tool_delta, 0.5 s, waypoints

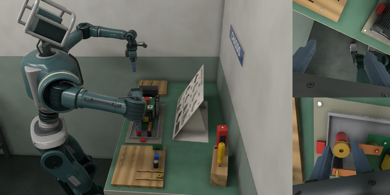R -83 942 1269, 0 100 0, -25 0 97, 33. L -116 780 1698, 0 100 0, 11 0 -99, 84. Base. Camera 995, -2 51 86, 100 4 0

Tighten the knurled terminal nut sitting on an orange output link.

R501502500500500369467 L500500500
